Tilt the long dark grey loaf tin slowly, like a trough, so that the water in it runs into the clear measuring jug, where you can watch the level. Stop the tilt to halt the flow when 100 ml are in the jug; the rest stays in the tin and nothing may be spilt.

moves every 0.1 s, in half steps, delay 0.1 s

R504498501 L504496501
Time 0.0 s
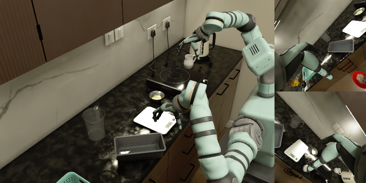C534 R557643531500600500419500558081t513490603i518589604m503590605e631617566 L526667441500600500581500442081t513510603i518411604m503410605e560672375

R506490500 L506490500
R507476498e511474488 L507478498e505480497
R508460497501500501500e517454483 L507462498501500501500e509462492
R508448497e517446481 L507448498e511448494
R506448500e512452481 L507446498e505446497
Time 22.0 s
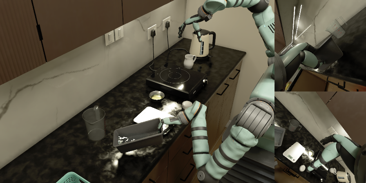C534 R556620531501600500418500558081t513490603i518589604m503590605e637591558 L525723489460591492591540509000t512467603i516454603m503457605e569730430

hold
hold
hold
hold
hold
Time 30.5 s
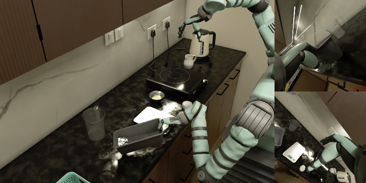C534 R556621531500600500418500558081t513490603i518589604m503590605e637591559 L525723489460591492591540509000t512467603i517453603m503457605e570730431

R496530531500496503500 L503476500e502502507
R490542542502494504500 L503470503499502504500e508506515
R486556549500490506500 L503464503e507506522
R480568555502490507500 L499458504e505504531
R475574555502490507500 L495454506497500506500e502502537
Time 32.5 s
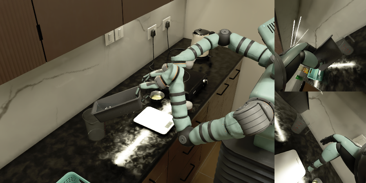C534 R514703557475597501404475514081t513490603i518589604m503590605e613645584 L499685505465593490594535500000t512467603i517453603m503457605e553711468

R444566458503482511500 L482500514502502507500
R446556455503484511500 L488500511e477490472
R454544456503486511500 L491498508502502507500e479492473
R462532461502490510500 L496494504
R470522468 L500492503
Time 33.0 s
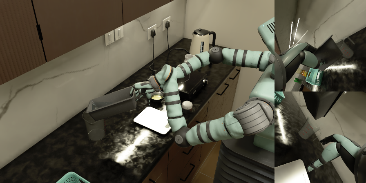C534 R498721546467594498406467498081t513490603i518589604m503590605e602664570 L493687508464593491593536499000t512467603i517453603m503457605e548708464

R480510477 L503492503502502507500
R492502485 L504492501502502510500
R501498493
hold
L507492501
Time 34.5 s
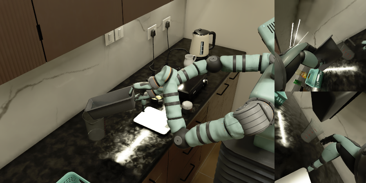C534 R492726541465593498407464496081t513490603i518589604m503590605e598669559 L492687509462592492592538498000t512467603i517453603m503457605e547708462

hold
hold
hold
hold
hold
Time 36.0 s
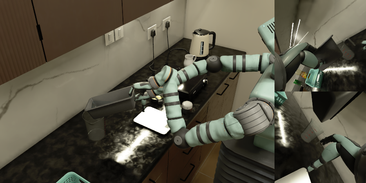C534 R492726540465593498407465496081t513490603i518589604m503590605e598669559 L492687509462592492592538498000t512467603i517453603m503457605e547708462

hold
hold
hold
hold
hold
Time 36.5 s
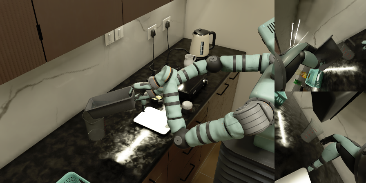C534 R492726540465593498407465496081t513490603i518589604m503590605e598669559 L492687509462592492592538498000t512467603i517453603m503457605e547708462

hold
hold
hold
hold
hold
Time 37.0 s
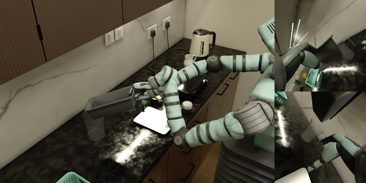C534 R492726540465593498407464496081t513490603i518589604m503590605e598669559 L492687509462592492592538498000t512467603i517453603m503457605e547708462

hold
hold
hold
hold
hold
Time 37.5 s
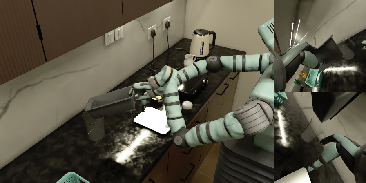C534 R492726540465593498407465496081t513490603i518589604m503590605e598669559 L492687509462592492592538498000t512467603i517453603m503457605e547708462

hold
hold
hold
hold
L506492500500498503500
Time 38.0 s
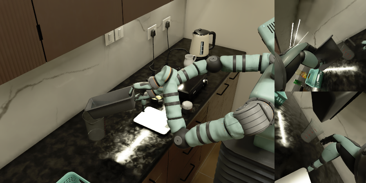C534 R492726540465593498407465496081t513490603i518589604m503590605e598669559 L492687509462592492592538498000t512467603i517453603m503457605e547708462

L504492501
L503492503500500503500
L504492501500500500500
L504492501499500499500
L501492501499498499500
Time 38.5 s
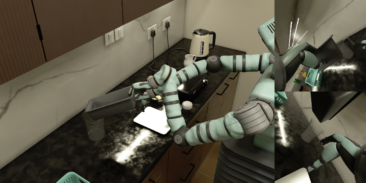C534 R492726540465593498407465496081t513490603i518589604m503590605e598669559 L492687509465593491594535498000t512467603i517453603m503457605e547707464

L501490501500498500500
L501490501500500500500
L501492501497500500500
L501490501497498500500
L500488503499498499500
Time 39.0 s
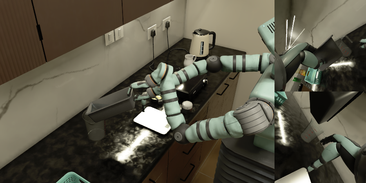C534 R492726540465593498407464496081t513490603i518589604m503590605e598669559 L491687509472595489596528498000t512467603i517453603m503457605e548706467

L500486503499500499500
L501484501499500499500
L501482501499500501500
L501482501499500501500
L501484501
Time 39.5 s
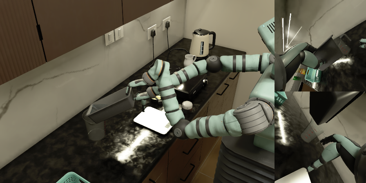C534 R492726541465593498407465496081t513490603i518589604m503590605e598669559 L490686510478597487598522498000t512467603i517453603m503457605e548702471

L503484503500500503500
L503484503499500501500
L501484501499500501500
L501484501499500501500
L501484501499500501500
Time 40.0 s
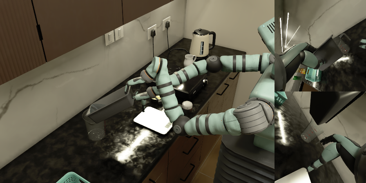C534 R492726540465593498407464496081t513490603i518589604m503590605e598669559 L489684510482597485598518498000t512467603i517453603m503457605e547700474

L503484500500500503500
L503482500500500503500
L501482501499500501500
L500484503499500501500
L500486503499500501500
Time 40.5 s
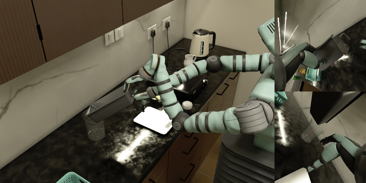C534 R492726540465593498407464496081t513490603i518589604m503590605e598669559 L488682510486598484599514498000t512467603i517453603m503457605e547697477

L501484501499500501500
L501484501500500500500
L501484501
L503484503500500503500
L501486501499500501500
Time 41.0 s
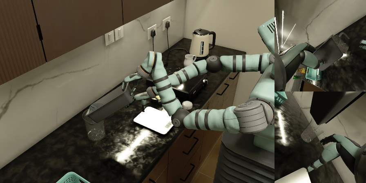C534 R492726541465593498407465496081t513490603i518589604m503590605e598669559 L487680510490598483599510498000t512467603i517454603m503457605e546693479

L501488501
hold
hold
hold
hold
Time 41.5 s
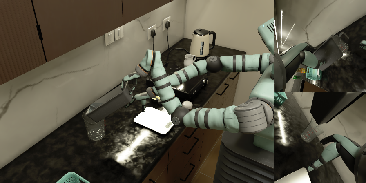C534 R492726541465593498407465496081t513490603i518589604m503590605e598669559 L486679511492598482600508498000t512467603i517454603m503457605e546692480

hold
hold
hold
L506490500500500503500
hold
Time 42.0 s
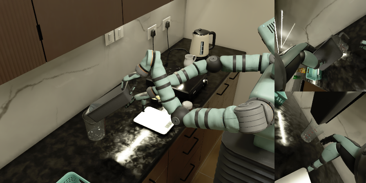C534 R492726540465593498407464496081t513490603i518589604m503590605e598669559 L486679511492598482600508498000t512467603i517454603m503457605e546692480

hold
hold
hold
hold
hold
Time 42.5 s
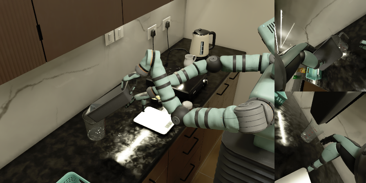C534 R492726540465593498407464496081t513490603i518589604m503590605e598669559 L486679511492598482600507498000t512467603i517454603m503457605e546691480

hold
hold
hold
hold
hold
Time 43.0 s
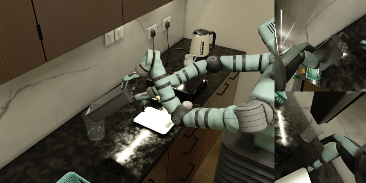C534 R492726540465593498407464496081t513490603i518589604m503590605e598669559 L486679511492598482600507498000t512467603i517454603m503457605e546691480

hold
hold
hold
hold
hold
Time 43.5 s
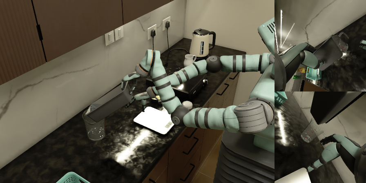C534 R492726540465593498407464496081t513490603i518589604m503590605e598669559 L486679511492598482600507498000t512467603i517454603m503457605e546691480

hold
hold
hold
hold
hold
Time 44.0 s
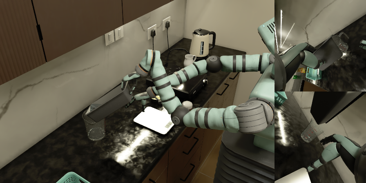C534 R492726540465593498407464496081t513490603i518589604m503590605e598669559 L486679511492598482600507498000t512467603i517454603m503457605e546691480

hold
L507492501
hold
L507490501t509465477i500509497m502520484
hold
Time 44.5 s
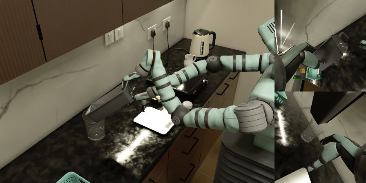C534 R492726540465593498407464496081t513490603i518589604m503590605e598669559 L486679511492598482600507498000t512467603i517454603m503457605e546691480

hold
hold
hold
hold
hold
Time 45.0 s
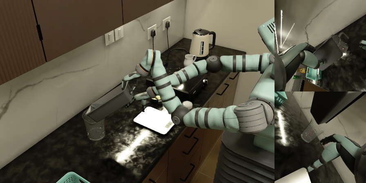C534 R492726540465593498407464496081t513490603i518589604m503590605e598669559 L487679511492598482600507498000t513467603i518454603m503457605e546691480

hold
L506492500
hold
hold
hold
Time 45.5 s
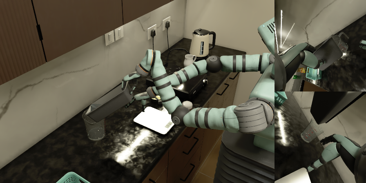C534 R492726540465593498407464496081t513490603i518589604m503590605e598669559 L487679511492598482600507498000t513467603i518454603m503457605e546691480

hold
hold
hold
hold
hold
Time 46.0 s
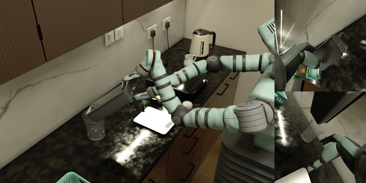C534 R492726540465593498407464496081t513490603i518589604m503590605e598669559 L487679511492598482600507498000t513467603i518454603m503457605e546691480

hold
hold
hold
hold
hold
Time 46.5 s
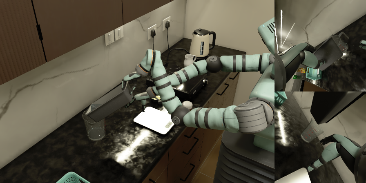C534 R492726540465593498407464496081t513490603i518589604m503590605e598669559 L487679511492598482600507498000t513467603i518454603m503457605e546691480

hold
hold
hold
hold
hold
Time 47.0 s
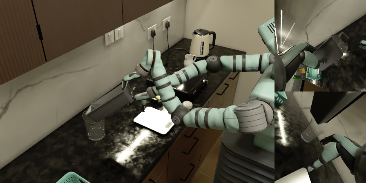C534 R492726540465593498407464496081t513490603i518589604m503590605e598669559 L487679511492598482600507498000t513467603i518454603m503457605e546691480

hold
hold
hold
hold
hold
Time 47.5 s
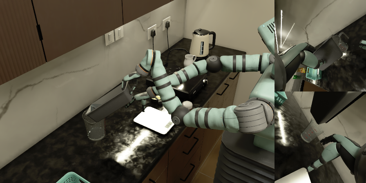C534 R492726540465593498407464496081t513490603i518589604m503590605e598669559 L487679511492598482600507498000t513467603i518454603m503457605e546691480

hold
hold
hold
hold
hold
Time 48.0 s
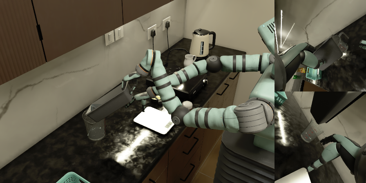C534 R492726540465593498407464496081t513490603i518589604m503590605e598669559 L487679511492598482600507498000t513467603i518454603m503457605e546691480

hold
hold
hold
hold
hold
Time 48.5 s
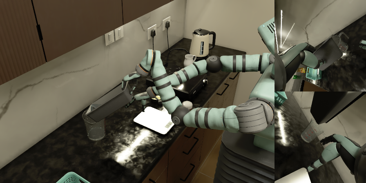C534 R492726540465593498407464496081t513490603i518589604m503590605e598669559 L487679511492598482600507498000t513467603i518454603m503457605e546691480

hold
Lt508465477i499508497m502521483
hold
hold
hold
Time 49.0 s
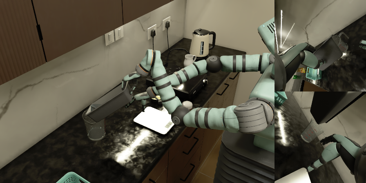C534 R492726540465593498407464496081t513490603i518589604m503590605e598669559 L487679511492598482600507498000t513467603i517454603m503457605e546691480

hold
hold
hold
hold
hold
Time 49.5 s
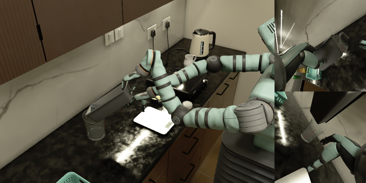C534 R492726540465593498407464496081t513490603i518589604m503590605e598669559 L487679511492598482600507498000t513467603i517454603m503457605e546691480

hold
hold
hold
hold
hold
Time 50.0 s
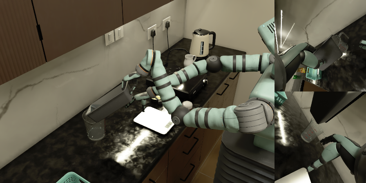C534 R492726540465593498407464496081t513490603i518589604m503590605e598669559 L487679511492598482600507498000t513467603i517454603m503457605e546691480

hold
hold
hold
hold
hold
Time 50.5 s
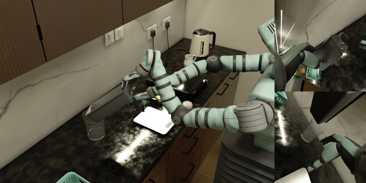C534 R492726540465593498407464496081t513490603i518589604m503590605e598669559 L487679511492598482600507498000t513467603i517454603m503457605e546691480

hold
hold
hold
hold
hold
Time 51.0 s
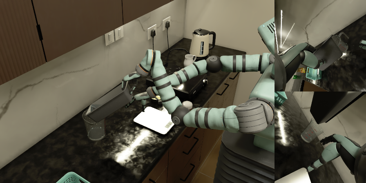C534 R492726540465593498407464496081t513490603i518589604m503590605e598669559 L487679511492598482600507498000t513467603i517454603m503457605e546691480

hold
hold
hold
hold
hold
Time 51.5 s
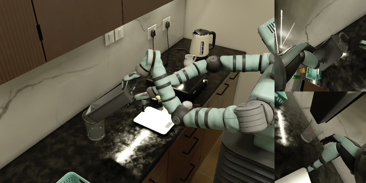C534 R492726540465593498407464496081t513490603i518589604m503590605e598669559 L487679511492598482600507498000t513467603i517454603m503457605e546691480

hold
hold
hold
hold
hold
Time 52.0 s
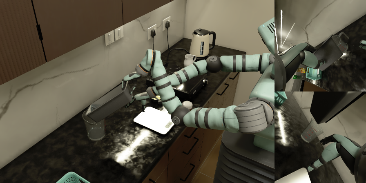C534 R492726540465593498407464496081t513490603i518589604m503590605e598669559 L487679511492598482600507498000t513467603i517454603m503457605e546691480

hold
hold
hold
hold
hold
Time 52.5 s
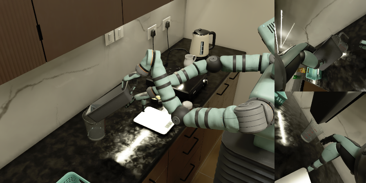C534 R492726540465593498407464496081t513490603i518589604m503590605e598669559 L487679511492598482600507498000t513467603i517454603m503457605e546691480

hold
hold
hold
hold
L503490500
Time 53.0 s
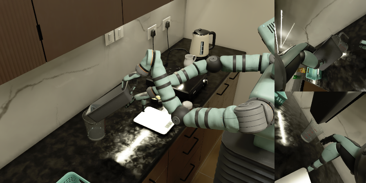C534 R492726540465593498407464496081t513490603i518589604m503590605e598669559 L487679511492598482600507498000t513467603i517454603m503457605e546691480

L503490500500500503500t507465477
hold
hold
hold
hold
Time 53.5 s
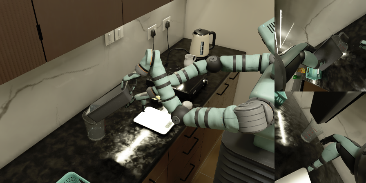C534 R492726540465593498407464496081t513490603i518589604m503590605e598669559 L486679511493598482600507498000t512467603i517454603m503457605e546691481

hold
hold
hold
hold
hold
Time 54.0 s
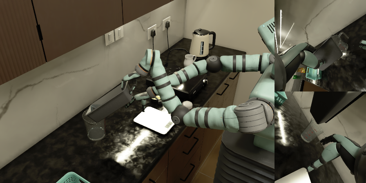C534 R492726540465593498407464496081t513490603i518589604m503590605e598669559 L486679511493598482600507498000t512467603i517454603m503457605e546691481

hold
hold
hold
hold
hold
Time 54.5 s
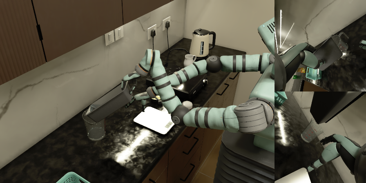C534 R492726540465593498407464496081t513490603i518589604m503590605e598669559 L486679511493598482600507498000t512467603i517454603m503457605e546691480

hold
hold
hold
hold
hold
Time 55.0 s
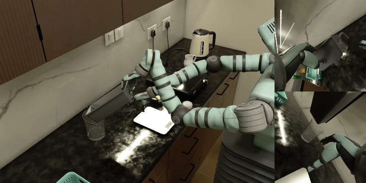C534 R492726540465593498407464496081t513490603i518589604m503590605e598669559 L486679511493598482600507498000t512467603i517454603m503457605e546691480

hold
hold
hold
hold
hold
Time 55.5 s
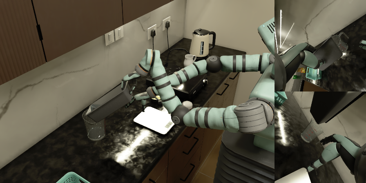C534 R492726540465593498407464496081t513490603i518589604m503590605e598669559 L486679511493598482600507498000t512467603i517454603m503457605e546691480

hold
hold
hold
hold
hold
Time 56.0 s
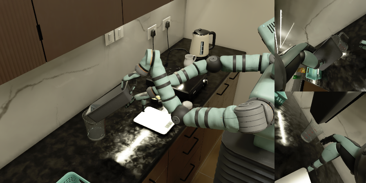C534 R492726540465593498407464496081t513490603i518589604m503590605e598669559 L486679511493598482600507498000t512467603i517454603m503457605e546691480

hold
hold
hold
hold
hold
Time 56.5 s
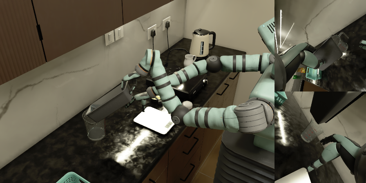C534 R492726540465593498407464496081t513490603i518589604m503590605e598669559 L486679511493598482600507498000t512467603i517454603m503457605e546691480

hold
hold
hold
hold
hold
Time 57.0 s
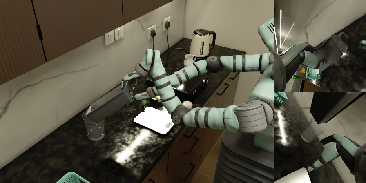C534 R492726540465593498407464496081t513490603i518589604m503590605e598669559 L486679511493598482600507498000t512467603i517454603m503457605e546691480

hold
hold
hold
hold
hold
